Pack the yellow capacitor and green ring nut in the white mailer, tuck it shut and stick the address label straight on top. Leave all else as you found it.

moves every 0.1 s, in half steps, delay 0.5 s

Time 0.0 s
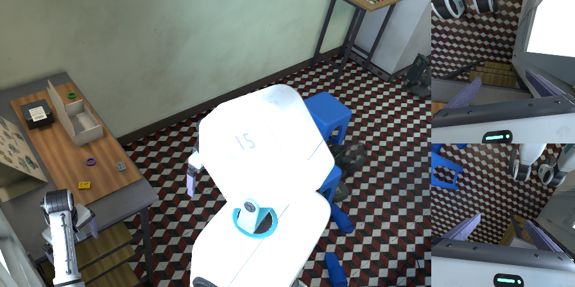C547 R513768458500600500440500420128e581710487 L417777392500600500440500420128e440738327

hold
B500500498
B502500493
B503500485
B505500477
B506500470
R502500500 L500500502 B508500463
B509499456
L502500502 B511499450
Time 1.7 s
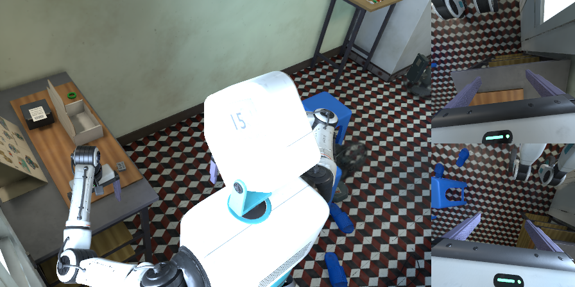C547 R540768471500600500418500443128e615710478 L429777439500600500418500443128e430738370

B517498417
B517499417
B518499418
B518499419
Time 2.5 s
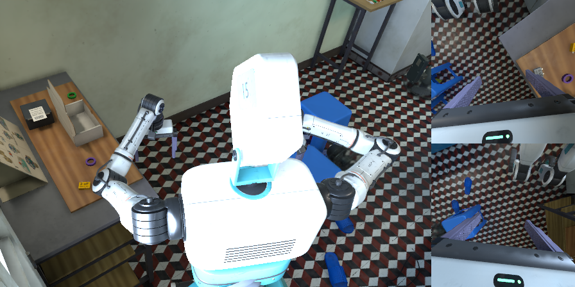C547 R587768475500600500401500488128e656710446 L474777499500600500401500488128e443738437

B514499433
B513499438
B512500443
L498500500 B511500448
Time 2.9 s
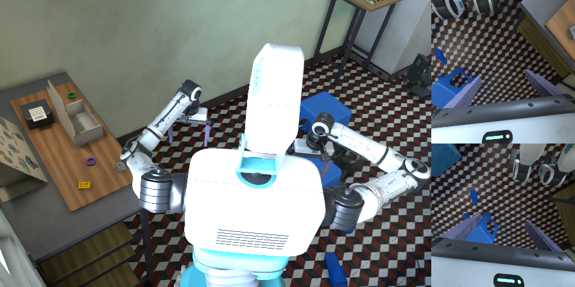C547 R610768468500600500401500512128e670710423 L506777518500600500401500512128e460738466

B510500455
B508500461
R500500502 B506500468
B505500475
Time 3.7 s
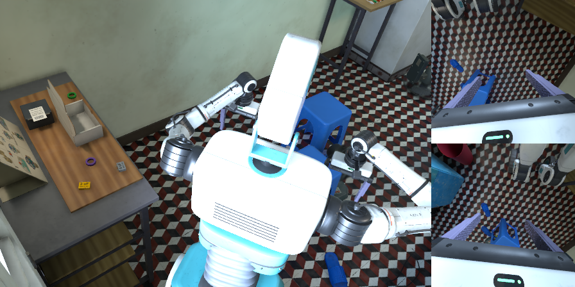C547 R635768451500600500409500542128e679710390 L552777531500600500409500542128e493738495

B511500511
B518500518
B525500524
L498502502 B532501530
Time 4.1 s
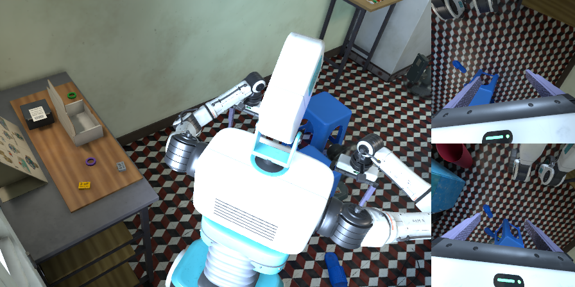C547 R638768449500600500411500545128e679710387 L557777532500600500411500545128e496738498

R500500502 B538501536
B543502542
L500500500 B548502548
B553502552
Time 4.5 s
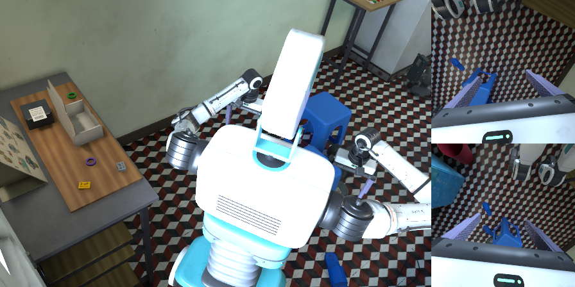C547 R638768461500600500409500540128e682710401 L553777539500600500409500540128e494738502

B558503556
B562504560
R498500502 B565504564
L498502500 B567504566
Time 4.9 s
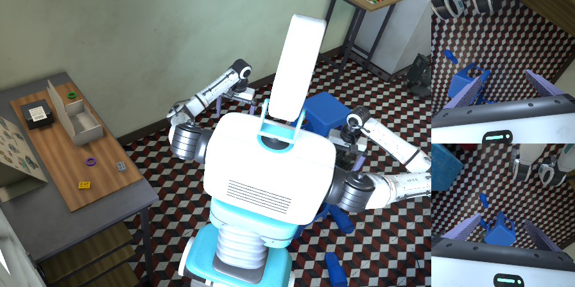C547 R636768489500600500404500529128e687710435 L541777556500600500404500529128e488739512

L498500500 B569504568
B571505569
B572505570
B572505571
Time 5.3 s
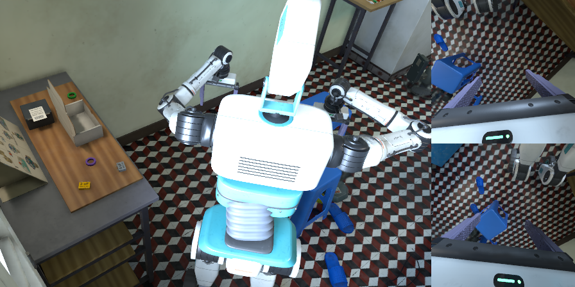C547 R627768529500600500401500511128e687710486 L521777578500600500401500511128e477739525

B571504571
B570504569
B569504567
B567504565
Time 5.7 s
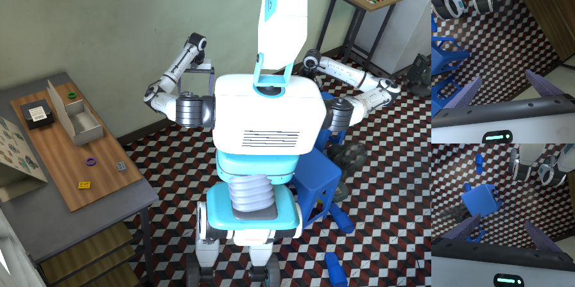C547 R607768573500600500401500490128e675710543 L494777598500600500401500490128e461739537

B564504563
B560504560
B556503555
B552502551
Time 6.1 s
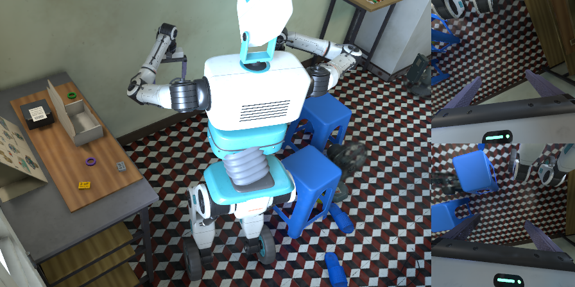C547 R579768611500600500405500469128e652710596 L463777612500600500405500469128e444739545

L502500500 B547502546
B542502541
B536501535
B530501529
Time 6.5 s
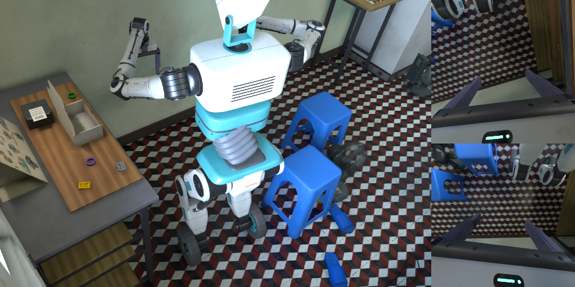C547 R548768639500600500412500452128e623710638 L434777619500600500412500452128e428739549

R502500498 B523500523
B517500516
L502498500 B510500510
R502500500
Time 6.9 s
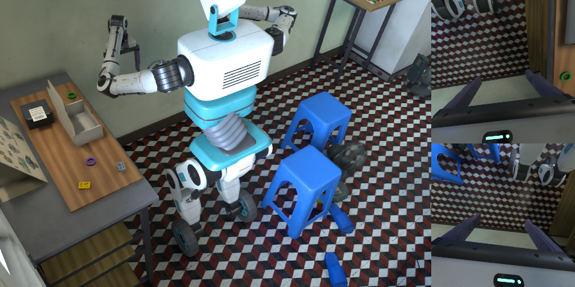C547 R524768655500600500419500441128e598710663 L413777620500600500419500441128e416739551

hold
hold
hold
hold
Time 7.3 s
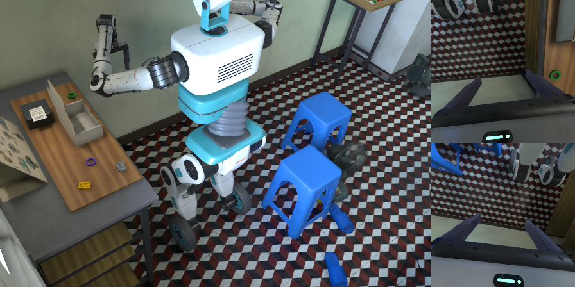C547 R513768660500600500422500437128e587710673 L404777620500600500422500437128e411739551

hold
R500500500500500500460 L513506515508510508460e495500493
R500500500500500500460 L527516535516522518460e491498484
R500500500500500500460 L545538555527538533460e493504476
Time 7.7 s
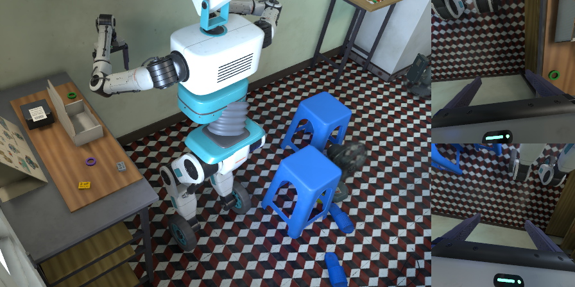C547 R513768660500600500422500437128e587710673 L405777620500600500422500437128e411739551

L559560573536554547500e505524470
L560584579538566556460e522550468
R500500500500500500460 L550592579538570560500e529556464
R500498500500500500476 L542578577536574558500
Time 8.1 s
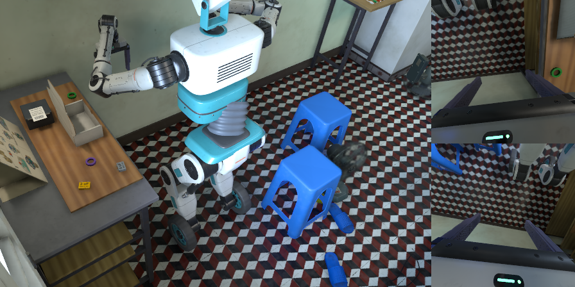C547 R513768660500600500422500437128e587710673 L407779624494600506418498443127e410738549

L542556575537580554500
R500500500 L545528572536584549500
L553502565535586545500
L559474555534588541500
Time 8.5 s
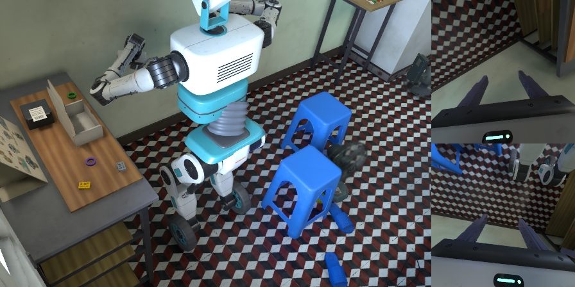C547 R513768660500600500422500437088e587710673 L419795640466585540406472481080e414747543

L564456541532590538500e463458483
L566438525530592538500
L566426507528594539500
L558414487524592540500
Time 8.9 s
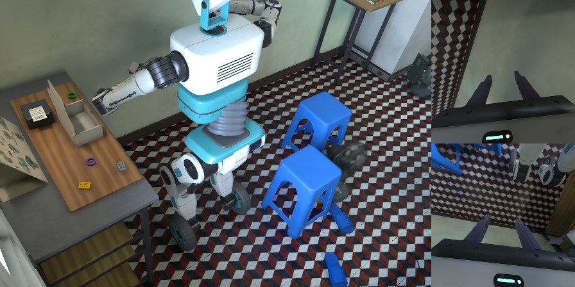C547 R513768660500600500422500437066e587710673 L429802656477557579425438523065e414749536

L551408467521592544500
L537406445518590547500e463380518
L525406428515588551500e474388506
L506412411512586554500e483386504
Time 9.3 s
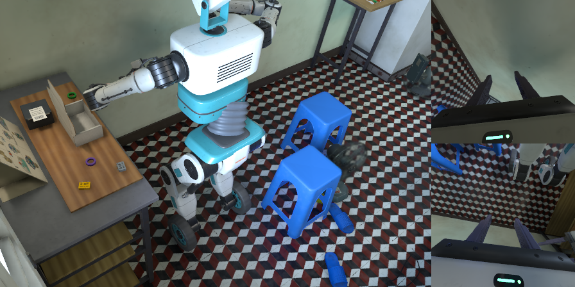C547 R513768660500600500422500437066e587710673 L444790662523538590471415543065e405737535

L490416399511584558500e491388494
L474424389510582564500
L459436384509578568500
L443454382507576569500
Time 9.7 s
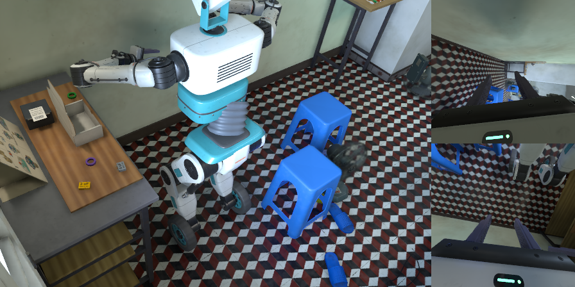C547 R513768660500600500422500437066e587710673 L453770650563543565529410531065e397712538

L435472382506574571500
L430498383506574571500e509442459
R500500500 L432522386505576569500
L443548390504578563500
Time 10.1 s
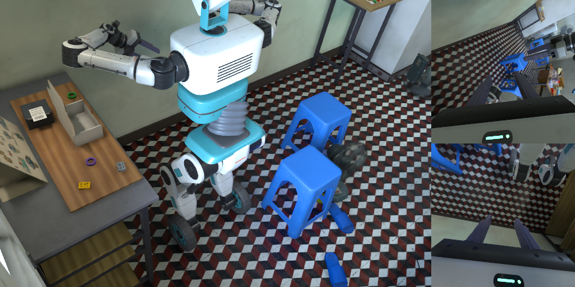C547 R513768660500600500422500437066e587710673 L449755626565571529575434492065e396690534

L459564400502576554500
L478554425500560537500
L492534453499538520500
L497516479498518510500
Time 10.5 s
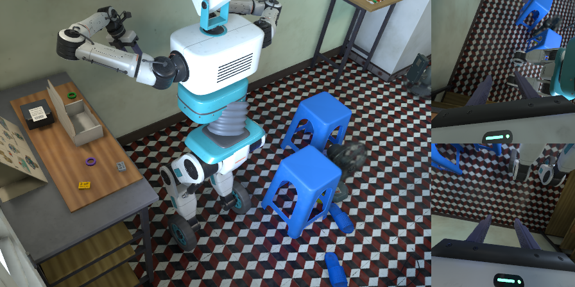C547 R513768660500600500422500437066e587710673 L435754601529595506581479445065e397678525

L499506494
hold
hold
hold
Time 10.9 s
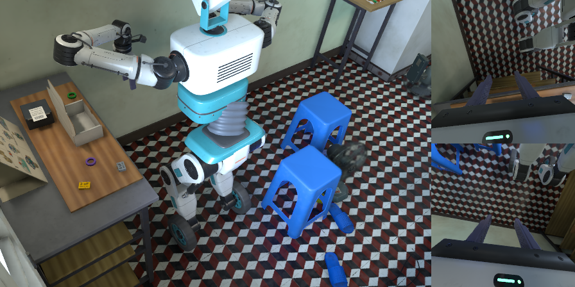C547 R513768660500600500422500437066e587710673 L429765584501600501552500415065e397680517

B500500504
B502500512
B504500522
B506500530
R498500500 B507500538
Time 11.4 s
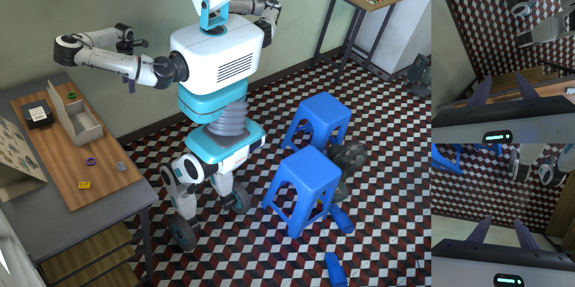C547 R513768660500600500422500437066e587710673 L429766583500600500550500413065e397680518

L500500498 B508500546
B509501553
B511501559
R498500500 B512501565
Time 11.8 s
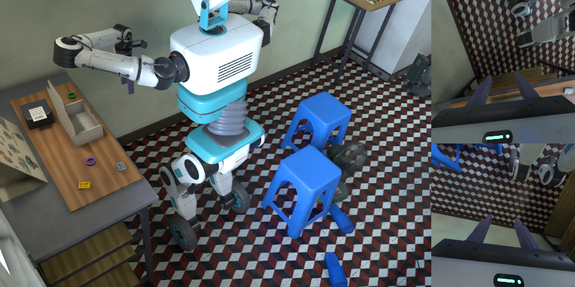C547 R508768661500600500425500433066e579710677 L427766580500600500554500416065e398680512

B512501570
B513501574
B514501578
L498500500 B514501580
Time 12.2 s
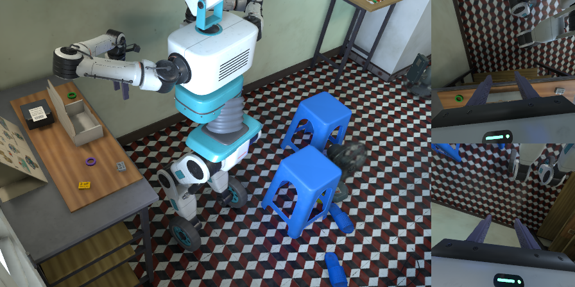C547 R489768659500600500436500423066e555710687 L421766567500600500566500425065e403680494

B514501581
B515501581
B515501581
L500500500 B514501580
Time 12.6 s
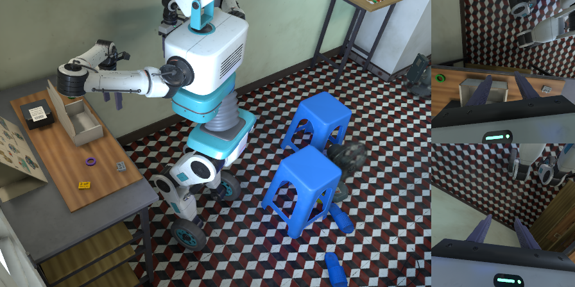C547 R462768652500600500454500411066e520710694 L416766548500600500581500441065e415680472

B513501577
B513501573
B512501569
B511501564
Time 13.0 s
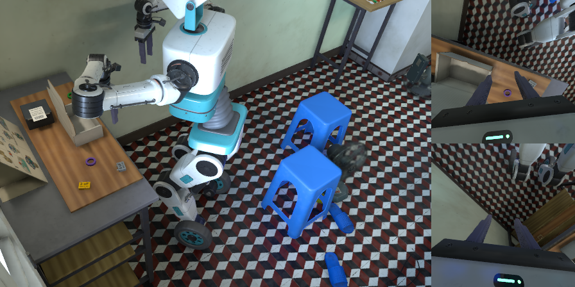C547 R435768638500600500477500403066e480710692 L416766525500600500593500463065e433680451

B510500558
B509500551
L500500502 B508500544
Le500492502 B507500536
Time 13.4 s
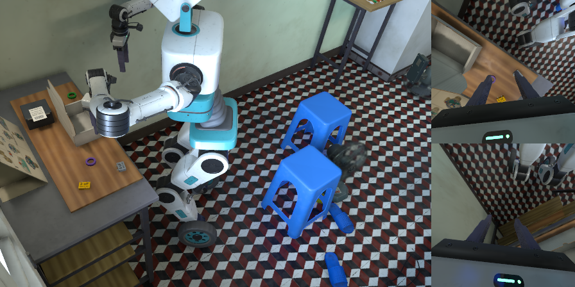C547 R413768619500600500500500400066e446710682 L421766504500600500599500485065e454680437

B505500528
R500500502 B504500519
B502500511
R502500502 L498500502
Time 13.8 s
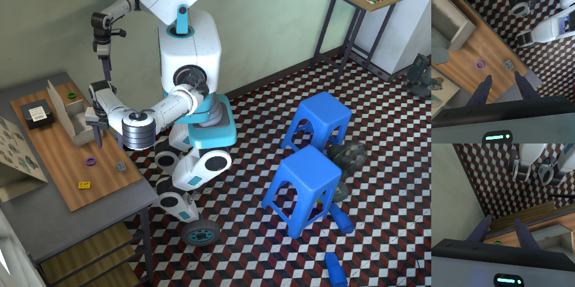C547 R400768601500600500517500402066e423710670 L427766490500600500600500502065e470680430

R502500502
hold
hold
R481512504500498500497 L485512493
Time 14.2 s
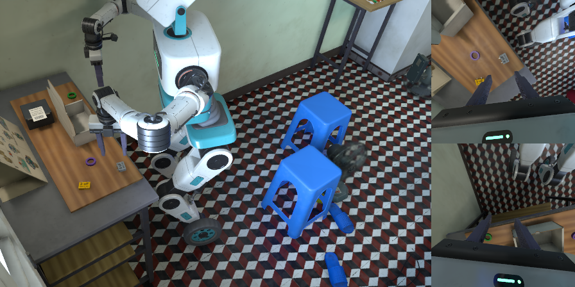C547 R395768593500600500525500403066e414710665 L431766485500600500600500510065e477679428

R457524507500496500497 L469526483
R432540509500494500500 L449544472
R413550513500492500500 L434556464
R404556515500490502500 L427562463500502500500
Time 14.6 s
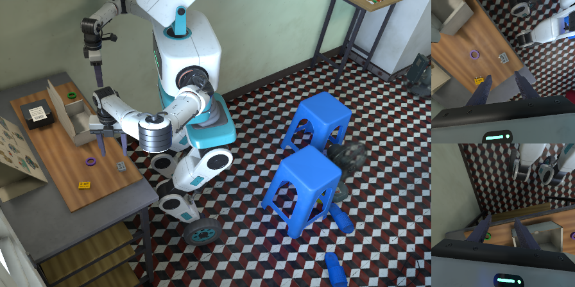C547 R395768593500600500525500403066e415710665 L431766485500600500600500510065e476679428

R404556517500490502500 L427562461e460524515
R410552516502492502500 L432556464e461520518
R419544512502492502500 L442548468
R441532507 L458534478
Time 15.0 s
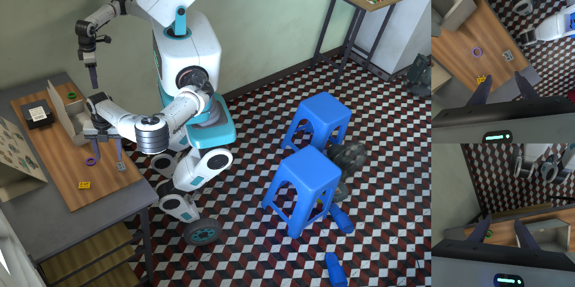C547 R384774595501600500529500404063e413713663 L422773480500600500600500510065e471683430

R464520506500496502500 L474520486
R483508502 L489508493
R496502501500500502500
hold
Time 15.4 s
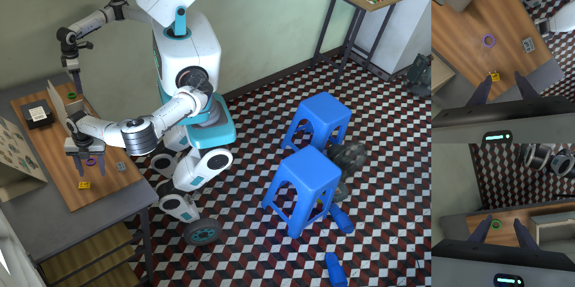C547 R364786598501600500535500406063e409716656 L407786472501600500600499509065e462688433

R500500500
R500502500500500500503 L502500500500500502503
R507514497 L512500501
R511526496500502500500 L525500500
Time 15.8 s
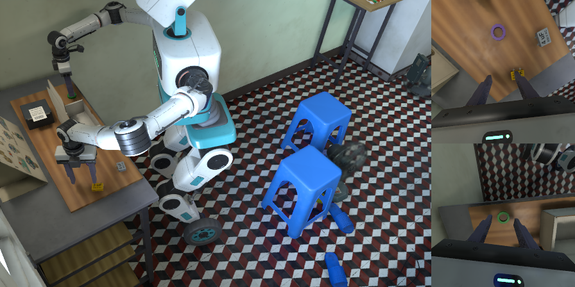C547 R357790599501600500537500407063e408717654 L402790469501600500600499509065e460690434

R509528498 L543500500
R502524498 L555504500500500498503
R500516500 L545516500e531520480
R500506500 L525528500e517526488
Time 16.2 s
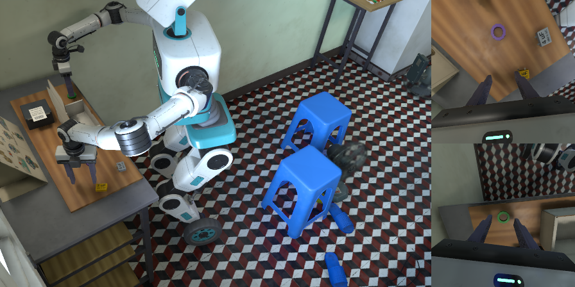C547 R358790599500600500537500407063e408718654 L403790469500600500600500509065e461690434

L510530500500500500500
L502522500
L500512500
hold
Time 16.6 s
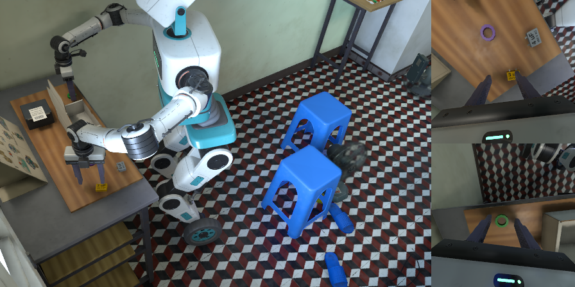C547 R359796598500600500536500407066e409720654 L412790469500600500600500509068e468691430

hold
R500500500500500500460 L500500500500500500460
R500500500500500500460 L500500500500500500460
R500500500500500500460 L500500500500500500460
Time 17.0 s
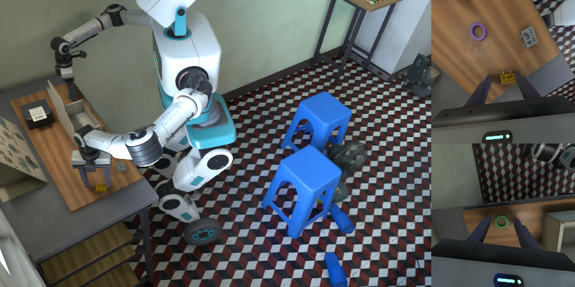C547 R359796598500600500536500407066e409720654 L414796469500600500600500509068e468694429

R500500500500500500460
R500500500500500500490
R500500500500500500490 L500500500500500500460
R500500500500500500490 L500500500500500500490
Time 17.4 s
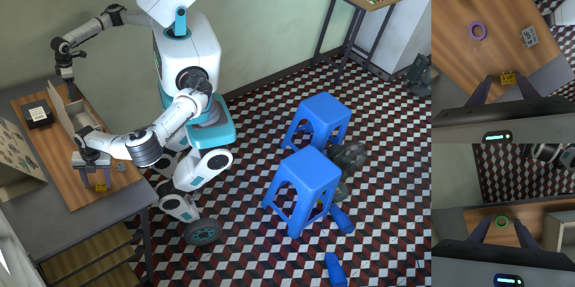C547 R359796598500600500536500407052e409720654 L414796469500600500600500509068e468694429

L500500500500500500490
L500500500500500500490
hold
hold
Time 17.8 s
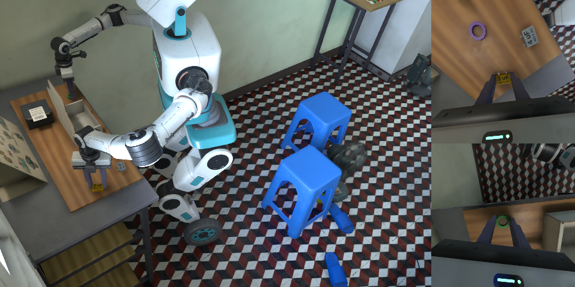C547 R359796598500600500536500407039e409720654 L414796469500600500600500509040e468694429

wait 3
R500476500
R500450500
R503426495500502500500
R508416483500504500500
R520428459500504500500
R534454434500504500500
R544476414
R549488403500502498500
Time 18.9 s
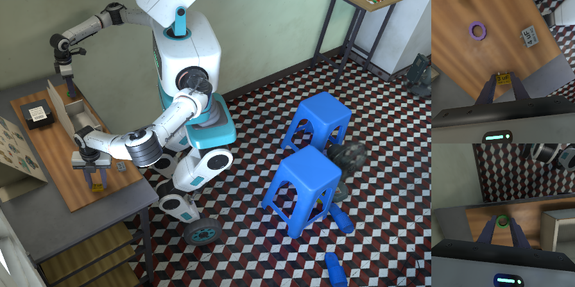C547 R359789598500600500536500407039e409716655 L414796469500600500600500509040e468694429

R550494399500504498500
R550496399
R546506408498502500500
R538522423498504500500
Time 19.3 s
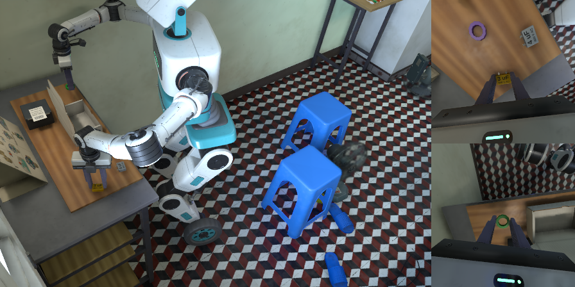C547 R365775588499600500533500406039e405714650 L414796469500600500600500509040e468694429

R522556448
R506582473500502500500
R498582489
R498564498498502502500
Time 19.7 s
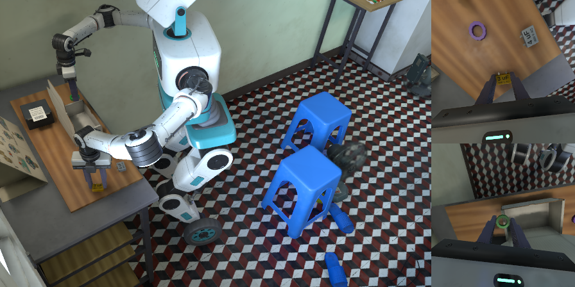C547 R376774566500600501531501405039e399715635 L414796469500600500600500509040e468694429

R500542500
R500524502500500502513
R498510500
R500504500500500500500
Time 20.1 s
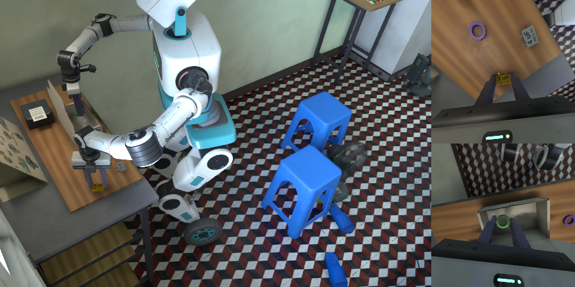C547 R380787556501600501529501404039e400722628 L414796469500600500600500509040e468694429

R500502500
hold
hold
hold
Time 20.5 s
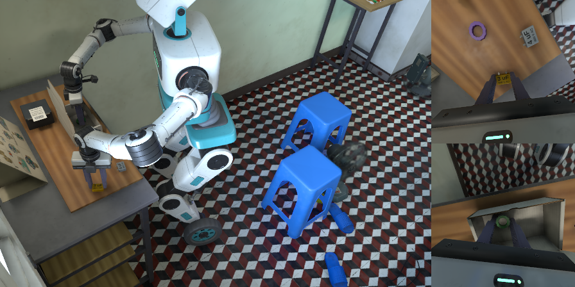C547 R379795556500600500529500404039e401725628 L414796469500600500600500509040e468694429

hold
R500478500 L500476500500508500500
R500454502500502500484 L499450504500518500500
R496426507500506500500 L497432520500526500500
R495408513500514500500 L495430542500530498500
R487402530500528500500 L489446573500528498500
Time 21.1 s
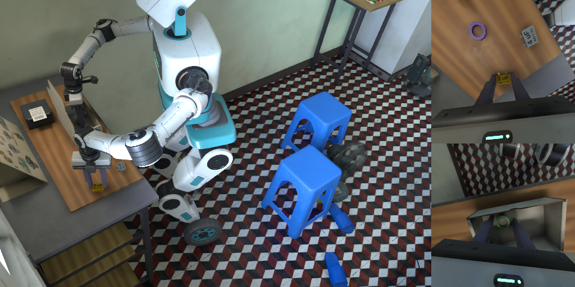C547 R379796556500600500528500404052e401725628 L414796469500600500600500509040e468694429

R480408543500540498500 L487468602500524500500e432476544
R470414549500548498500 L486480614500522500500e424478554
R465422545500554498500e500450527 L484482615500520500500
R453436534500558500500e498446516 L484482613502520500500
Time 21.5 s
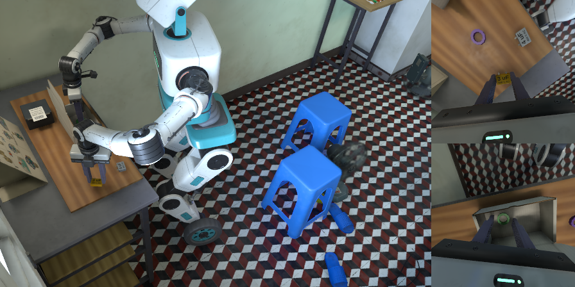C547 R379783557499600500525500403036e399718630 L414785472499600500600501494040e469689429

R435448524500562500500 L482482613502520500500
R423460513500566500500 L474484611502518500500
R416468507500566500500 L463488606502514500500
R419474504502562500500 L449492599502508500500
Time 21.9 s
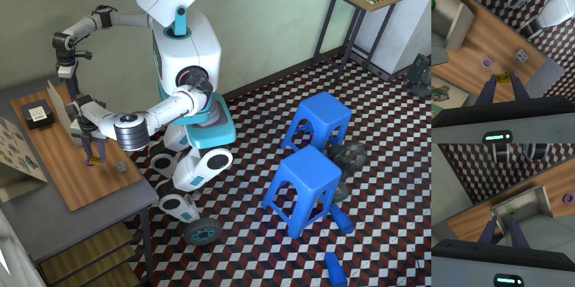C547 R374764566500600500494500400036e399709636 L411778494500600499597500476040e453685441

R428478502502556500500 L438498592502504502500
R446484502502540502500 L436508584
R467490503500524502500 L440522572
R485496501500510502500 L458554548
